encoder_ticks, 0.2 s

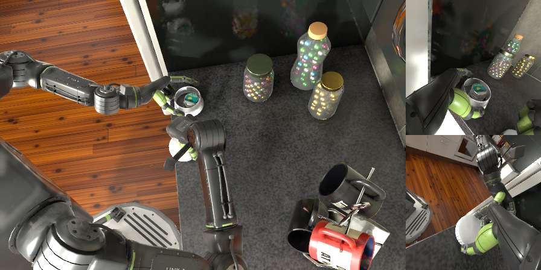R joints 32 42 -34 116 76 -82 -32, 386 -129 18, 0 0 -100, 15 99 0, 51, tips 16 3 125, 15 93 127, 7 45 63, -10 43 56, -22 42 51. L joints 49 32 -81 110 -8 -47 136, 495 -47 25, 26 -81 -53, -96 -26 -7, 78, tips 16 -9 125, 26 -108 122, 6 -95 125, -9 -41 59, -21 -40 53. Torso joints 452. Camera 145 -502 942, 29 34 -90, 62 -78 -9
2407,2520,1662,3372,2910,1117,1683,51,16,3,125,15,93,127,7,45,63,-10,43,56,-22,42,51,2603,2411,1126,3298,1962,1509,3592,78,16,-9,125,26,-108,122,6,-95,125,-9,-41,59,-21,-40,53,452

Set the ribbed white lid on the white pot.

2407,2520,1662,3372,2910,1117,1683,36,18,34,122,17,65,127,7,45,63,-11,43,55,-21,41,52,2603,2411,1126,3298,1963,1509,3592,66,16,-26,123,28,-117,118,6,-79,124,-10,-41,60,-21,-40,53,452
